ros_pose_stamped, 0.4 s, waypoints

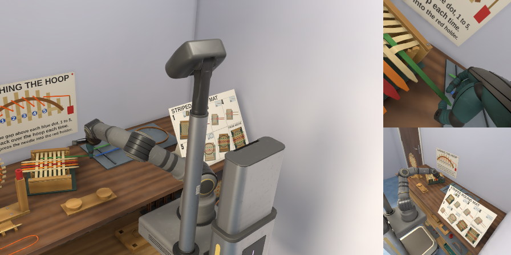R 573 154 56, 1 0 -100, 91 -42 1, 9, tips 14 23 91, 15 55 91, 5 36 62. Base. Camera -763 869 990, 64 -62 -46, -67 -74 8
pose: {position: {x: 0.5728, y: 0.1535, z: 0.0560}, orientation: {x: 0.842, y: 0.539, z: 0.004, w: 0.002}}
gripper: {position: 0.0095}
thumb: {thumb_x: 0.0141, thumb_y: 0.0235, thumb_z: 0.0909}
index: {index_x: 0.0145, index_y: 0.0549, index_z: 0.0914}
middle: {middle_x: 0.0053, middle_y: 0.0362, middle_z: 0.0618}
base: {forward: 0.0000, left: 0.0000, turn_left: 0.000}

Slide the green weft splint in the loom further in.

pose: {position: {x: 0.5726, y: 0.1525, z: 0.0530}, orientation: {x: 0.842, y: 0.539, z: 0.002, w: 0.003}}
gripper: {position: 0.0049}
thumb: {thumb_x: 0.0146, thumb_y: 0.0275, thumb_z: 0.0899}
index: {index_x: 0.0150, index_y: 0.0509, index_z: 0.0914}
middle: {middle_x: 0.0053, middle_y: 0.0363, middle_z: 0.0620}
base: {forward: 0.0001, left: 0.0002, turn_left: 0.000}
